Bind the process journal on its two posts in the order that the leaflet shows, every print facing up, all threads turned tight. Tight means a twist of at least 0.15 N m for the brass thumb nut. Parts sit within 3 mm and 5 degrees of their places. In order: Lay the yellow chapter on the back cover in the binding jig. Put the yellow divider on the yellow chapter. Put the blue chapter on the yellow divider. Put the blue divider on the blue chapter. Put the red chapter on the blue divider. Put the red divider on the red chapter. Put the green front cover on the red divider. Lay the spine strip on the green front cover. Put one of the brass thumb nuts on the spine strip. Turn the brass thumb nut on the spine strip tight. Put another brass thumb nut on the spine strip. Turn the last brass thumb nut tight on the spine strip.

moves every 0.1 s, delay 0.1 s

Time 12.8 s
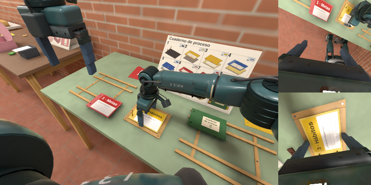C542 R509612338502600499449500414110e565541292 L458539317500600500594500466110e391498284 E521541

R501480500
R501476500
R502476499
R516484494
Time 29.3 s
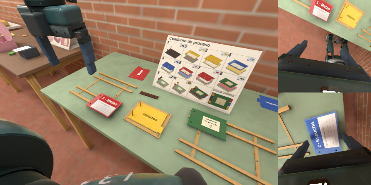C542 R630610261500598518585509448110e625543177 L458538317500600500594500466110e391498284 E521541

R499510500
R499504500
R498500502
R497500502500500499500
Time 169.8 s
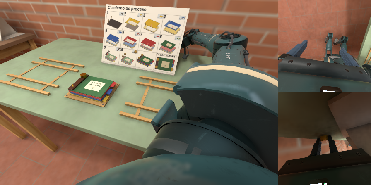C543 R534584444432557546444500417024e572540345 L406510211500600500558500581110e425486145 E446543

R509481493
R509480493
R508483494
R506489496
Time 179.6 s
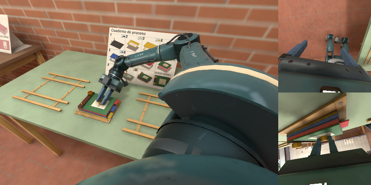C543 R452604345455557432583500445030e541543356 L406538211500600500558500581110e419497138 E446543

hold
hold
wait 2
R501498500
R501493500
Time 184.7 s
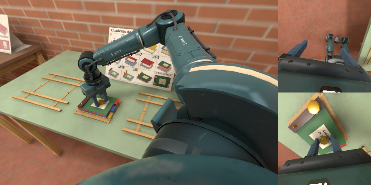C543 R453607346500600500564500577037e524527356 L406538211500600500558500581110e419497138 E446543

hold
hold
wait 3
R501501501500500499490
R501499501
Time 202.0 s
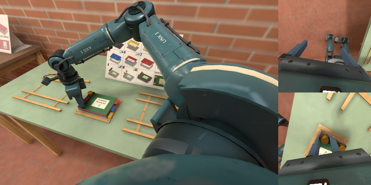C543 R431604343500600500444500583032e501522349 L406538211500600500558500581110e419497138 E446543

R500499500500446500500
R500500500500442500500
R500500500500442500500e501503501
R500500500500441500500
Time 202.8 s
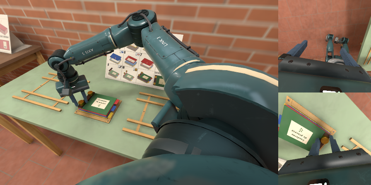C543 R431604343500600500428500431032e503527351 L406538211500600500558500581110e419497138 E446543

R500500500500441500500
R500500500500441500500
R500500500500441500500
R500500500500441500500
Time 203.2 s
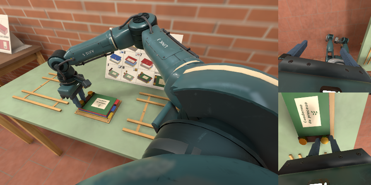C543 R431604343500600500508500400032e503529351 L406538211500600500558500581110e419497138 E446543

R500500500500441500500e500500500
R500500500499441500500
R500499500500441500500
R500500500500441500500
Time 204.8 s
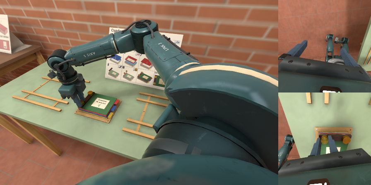C543 R431604343500600500504500600024e504533352 L406538211500600500558500581110e419497138 E446543

R500500500500503500500
R500500500500515500500
R500501500500530500490
R500501500500544501500e501496500
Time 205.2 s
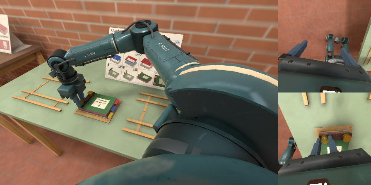C543 R431604343500600500526500596023e504533352 L406538211500600500558500581110e419497138 E446543

R500501500500554501500
R500501500500558500500
R500501500500558500500
R500501500500558500500
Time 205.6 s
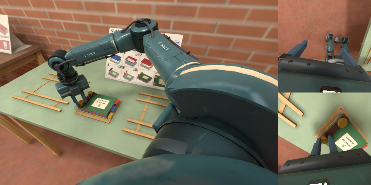C543 R431604343500600500590500544023e504532352 L406538211500600500558500581110e419497138 E446543

R500501500500559500500e499495499
R500501500500559500500
R500501500500559500500
R500501500500559500500
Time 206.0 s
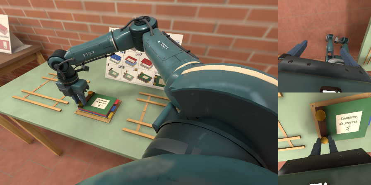C543 R431604343500600500591500458023e503530352 L406538211500600500558500581110e419497138 E446543

R500501500500559500500e499495499
R500501500500559500500
R500501500500559500500
R501501500501559500500
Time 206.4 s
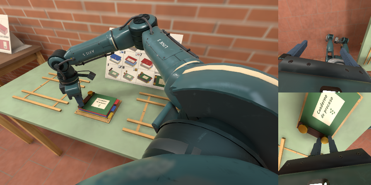C543 R431604343500600500524500403023e503529351 L406538211500600500558500581110e419497138 E446543

R501501500501559500500
R501501500500558500500e499495499
R500501500500559500500
R500501500500559500500
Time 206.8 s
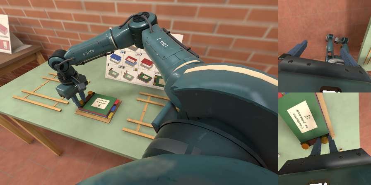C543 R431604343500600500440500420023e503527351 L406538211500600500558500581110e419497138 E446543

R500501500500559500500
R501501500500559500500e498493498
R501501500500558500500
R500501500500559500500
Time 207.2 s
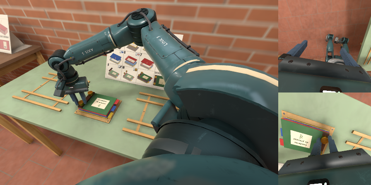C543 R431604343499600500400499496023e502525350 L406538211500600500558500581110e419497138 E446543

R500501500500559500500
R500501500500559500500
R500501500500557500500e497492497
R500501500500549500500
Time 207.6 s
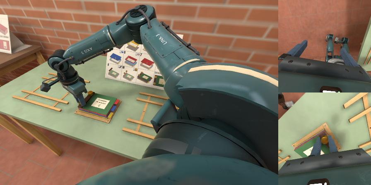C543 R431604343500600500440500580023e501522349 L406538211500600500558500581110e419497138 E446543

R500501500500538500500
R500501500500521500500
R500501500500507500500
hold
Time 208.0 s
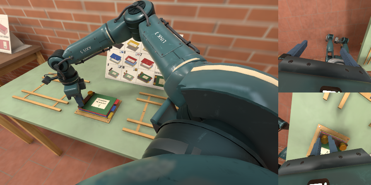C543 R431604343500600500464500593023e501521349 L406538211500600500558500581110e419497138 E446543

hold
R500501500500499500510
R500501500500499500508
hold
hold
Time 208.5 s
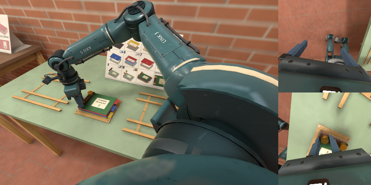C543 R431604343500600500464500593031e501521349 L406538211500600500558500581110e419497138 E446543

R500499500500492500500
R500500500500478500500
R500500500500463500500
R500500501500450500500
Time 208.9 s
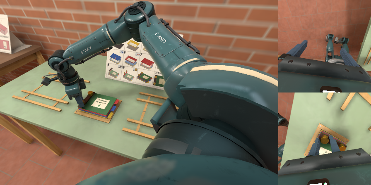C543 R431604343500600500444500583031e501522349 L406538211500600500558500581110e419497138 E446543

R500500500500443500500
R500500500500442500500
R499500500500441500500e501503501
R500500500500441500500
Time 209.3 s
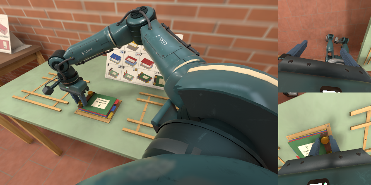C543 R431604343500600500400500501031e502525350 L406538211500600500558500581110e419497138 E446543

R500500500500441500500
R500500500500441500500
R500500500500442500500
R500500500500442500500e502503501
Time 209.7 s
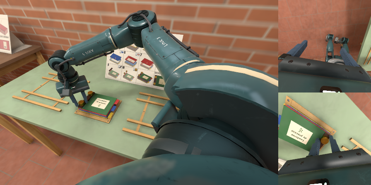C543 R431604343500600500428500431031e503528351 L406538211500600500558500581110e419497138 E446543

R500500500500441500500
R500500500500441500500
R500500500500441500500
R500500500500441500500e499501500
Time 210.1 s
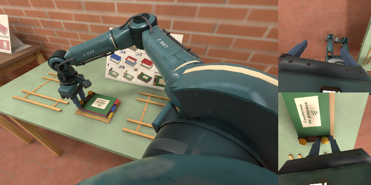C543 R431604343500600500508500400031e503529352 L406538211500600500558500581110e419497138 E446543

R500500500500441500500
R500499500500441500500
R500500500500442499500
R500500500500441499500
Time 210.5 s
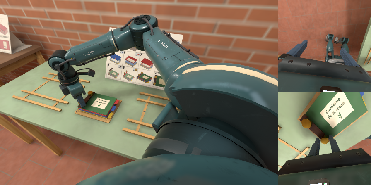C543 R431604343500600500583501444031e504530352 L406538211500600500558500581110e419497138 E446543

R500500500500441500500e499501500
R500500500499441500500
R500500500499441500500
R500500500500442500500
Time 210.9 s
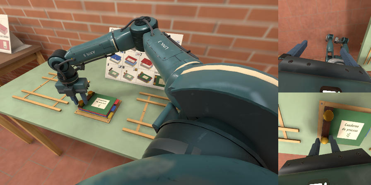C543 R431604343500600500592500540031e504532352 L406538211500600500558500581110e419497138 E446543

R500500500500441500500
R500500500500441500500e500500500
R500500501500447500500
R500500500500456500500
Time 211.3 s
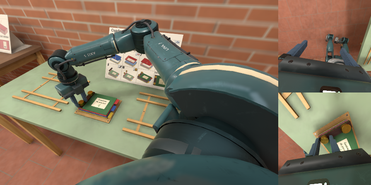C543 R431604343500600500530500595031e504532352 L406538211500600500558500581110e419497138 E446543

R500501500500470500485
R500500500500487500500
hold
hold
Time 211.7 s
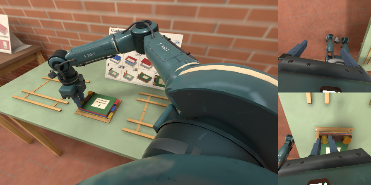C543 R431604343500600500503500600024e504533352 L406538211500600500558500581110e419497138 E446543

R500500500500508500500
R500500500500522500500
R500500500500537500490
R500500500500550500500e498495499
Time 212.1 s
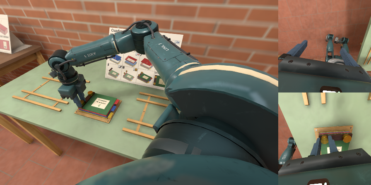C543 R431604343500600500534500594024e504533352 L406538211500600500558500581110e419497138 E446543

R500500500500557500500
R500500500500559500500
R500500500500559500500
R500500500500559500500
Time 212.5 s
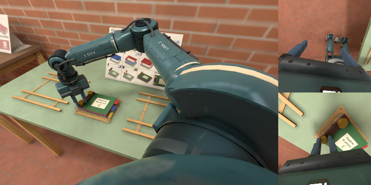C543 R431604343500600500590500544024e504532352 L406538211500600500558500581110e419497138 E446543

R500500500500559500500e498495499
R500500500500559500500
R500500500500558500500
R500500500500559500500
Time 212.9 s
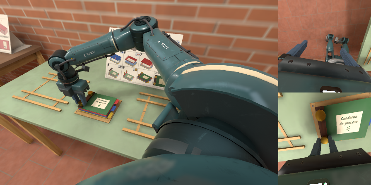C543 R431604343500600500591500458024e504530352 L406538211500600500558500581110e419497138 E446543

R500500500500559500500
R500500500500559500500e498496499
R500500500500559500500
R500500500500559500500
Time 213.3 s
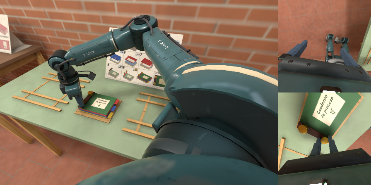C543 R431604343499600500514500401024e503529351 L406538211500600500558500581110e419497138 E446543

R500500500500559500500e497493498
R500500500500559500500
R500500500500559500500
R500500500500559500500
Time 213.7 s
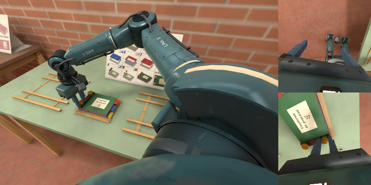C543 R431604343500600500432500427024e503527351 L406538211500600500558500581110e419497138 E446543

R500500500500559500500
R500500500500559500500
R500500500500559500500e498493498
R500500500500559500500
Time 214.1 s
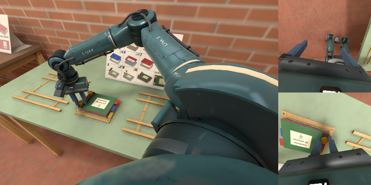C543 R431604343500600500400500496024e502525350 L406538211500600500558500581110e419497138 E446543

R500501500500559500500
R500501500500559500500
R500500500500553500500
R500500500500544500500
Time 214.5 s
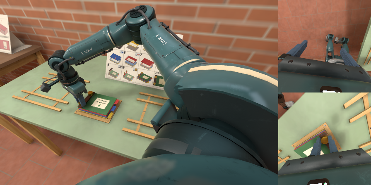C543 R431604343500600500440500580024e501523350 L406538211500600500558500581110e419497138 E446543

R500501500500530500500e498494498
R500500500500513500500
hold
hold
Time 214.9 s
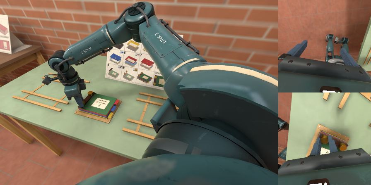C543 R431605343500600500464500593024e501522349 L406538211500600500558500581110e419497138 E446543

hold
R500500500500500500510
R500500500500500500508
hold
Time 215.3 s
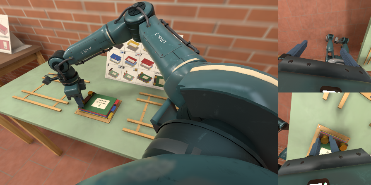C543 R431605343500600500464500593032e501522349 L406538211500600500558500581110e419497138 E446543

hold
R500500500500492500500
R500500500500478500500
R500501500500463500500
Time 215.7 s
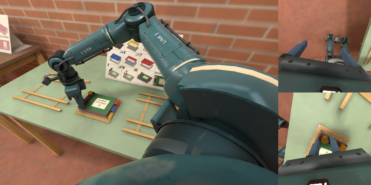C543 R431605343500600500450500587032e501522349 L406538211500600500558500581110e419497138 E446543

R500501500500450500500
R500500500500444500500
R500499501500441500500
R500500500500441500500
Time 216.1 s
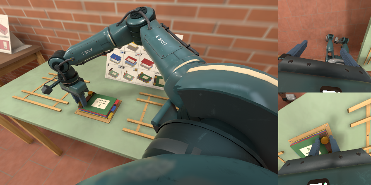C543 R431605343500600500403500524032e502525350 L406538211500600500558500581110e419497138 E446543

R500500500500441500500e502503501
R500500500500441500500
R500500500500441500500
R500500500500441500500
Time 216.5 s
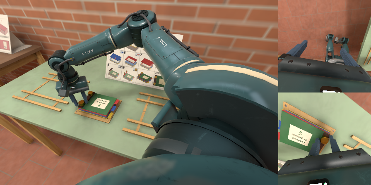C543 R431604343500600500421500439032e503527351 L406538211500600500558500581110e419497138 E446543

R500500500500441500500e502503501
R500500500500441500500
R500500500500442500500
R500500500500441500500
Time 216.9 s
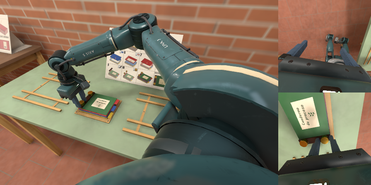C543 R431604343500600500497500400032e503529351 L406538211500600500558500581110e419497138 E446543

R500500500500441500500e500500500
R500500500500441500500
R500500499500441500500
R501500500500442499500
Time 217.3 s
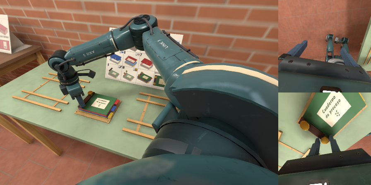C543 R431604343500600500583501444032e504530352 L406538211500600500558500581110e419497138 E446543

R500500500500441499500
R500500500499441500500
R500500500499441500500e500500500
R500500500500441500500
